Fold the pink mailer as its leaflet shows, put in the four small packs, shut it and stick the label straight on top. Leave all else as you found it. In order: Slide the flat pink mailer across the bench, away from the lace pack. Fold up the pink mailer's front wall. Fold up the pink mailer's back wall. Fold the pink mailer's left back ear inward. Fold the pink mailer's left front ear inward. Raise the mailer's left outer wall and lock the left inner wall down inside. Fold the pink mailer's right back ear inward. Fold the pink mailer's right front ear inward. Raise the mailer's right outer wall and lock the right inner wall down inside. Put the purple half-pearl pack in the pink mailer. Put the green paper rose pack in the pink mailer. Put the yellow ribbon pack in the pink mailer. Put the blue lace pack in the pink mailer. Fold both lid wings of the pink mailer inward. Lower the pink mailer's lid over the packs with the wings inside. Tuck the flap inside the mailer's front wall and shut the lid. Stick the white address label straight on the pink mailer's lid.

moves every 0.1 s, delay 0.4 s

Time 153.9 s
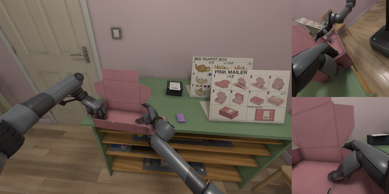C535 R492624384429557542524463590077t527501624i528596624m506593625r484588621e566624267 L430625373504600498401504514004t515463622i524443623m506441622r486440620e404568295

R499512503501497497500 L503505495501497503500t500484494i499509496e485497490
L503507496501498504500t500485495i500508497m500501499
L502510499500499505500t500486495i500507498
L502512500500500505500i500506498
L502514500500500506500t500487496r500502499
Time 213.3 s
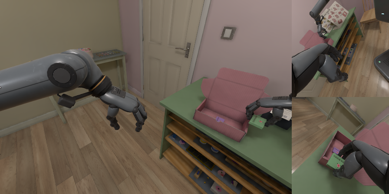C535 R624598346499600500433499574044t517515624i526575625m506575625r485575621e624536245 L485576316500600499400500498050t517486623i527420625m506419624r484420621e385545274

hold
hold
hold
R498500503
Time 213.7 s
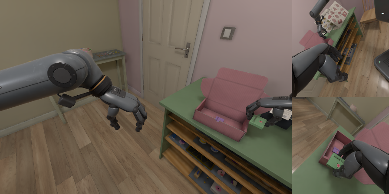C535 R624598346499600500433499574044t518515624i526575625m506575625r485575621e624536245 L484576316500600499400500498050t517486623i527420625m506419624r484420621e385545274

R487502515500501500500
R475504529500502500500
R469505536500503500500
R468505537500503500500
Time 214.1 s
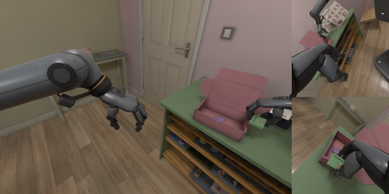C535 R624598346499600501433499575044t518515624i526575625m506575625r485575621e624536245 L484576316500600499400500498050t517486623i527420625m506419624r484420621e385545274

R469505536501503500500
R471507533501503500500t500511499
R479518525
R489531515501501499500
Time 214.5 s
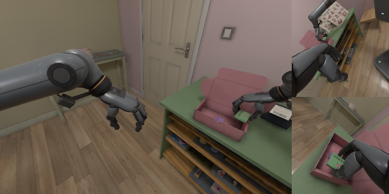C535 R613599359498600500436499577044t518515624i526575625m506575625r485575621e625546252 L484576316500600499400500498050t517486623i527420625m506419624r484420621e384545274

R497540508
R501542503e498513503
R502533501
R501520500
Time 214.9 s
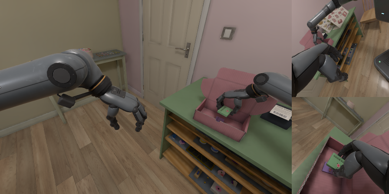C535 R602605371499600500438499579044t518515624i526575625m506575625r485575621e623557264 L484576316500600499400500498050t517486623i527420625m506419624r484420621e385545274

R500509500
hold
R500500499
hold
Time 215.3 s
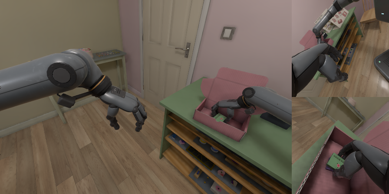C535 R602621373499600501439499579044t518515624i526575625m506575625r485575621e621563267 L484576316500600499400500498050t517486623i527420625m506419624r484420621e384545274

Rt500508499i500496499m500498500 L498501502500499500500t500503500i500497500m500497500r500497500
Rt500503500i500499500m500499500r500499500 L490503510500492500500t500509500i501492500m500492500r499491500
Rt500499500i500501500m500501500r500501500 L481506519500484500500t500512500i501489500m500489500r499488500
Rt500499500i500501500m500501500r500502500 L476509523500481500500
